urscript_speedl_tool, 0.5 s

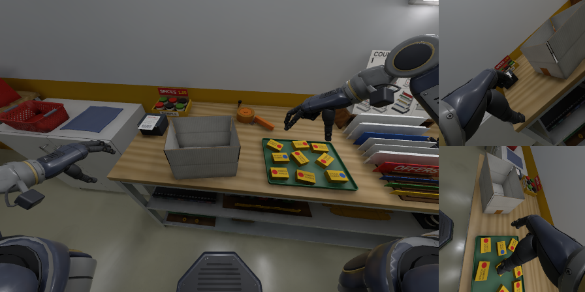R 274 303 343, 8 100 -5, -81 9 57, 96, tips 15 -13 123, 24 104 125, 7 107 125, -10 40 66, -21 39 60. L -376 389 273, 13 92 36, -32 38 -87, 84, tips 15 3 125, 21 -96 125, 4 -96 126, -13 -97 122, -28 -97 106. Base. Head 0 47. Camera 567, 0 74 68, 100 -1 0

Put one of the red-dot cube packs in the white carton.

speedl(in_tool([-0.006, -0.004, 0.003, -0.01, 0.01, 0.00]), a=5) # right
rq_move(0) # right
set_thumb([0.000, 0.000, 0.000]) # right
set_index([0.000, 0.000, 0.000]) # right
set_middle([0.000, 0.000, 0.000]) # right
set_ring([0.000, 0.000, 0.000]) # right
set_little([0.000, 0.000, 0.000]) # right
speedl(in_tool([0.005, -0.004, 0.000, 0.00, -0.01, 0.00]), a=5) # left
rq_move(34) # left
set_thumb([0.000, 0.000, 0.000]) # left
set_index([0.000, 0.000, 0.000]) # left
set_middle([0.000, 0.000, 0.000]) # left
set_ring([0.000, 0.000, 0.000]) # left
set_little([0.000, 0.000, 0.000]) # left
set_base([0.065, -0.126, -0.220])
set_head([0.00, 0.00])
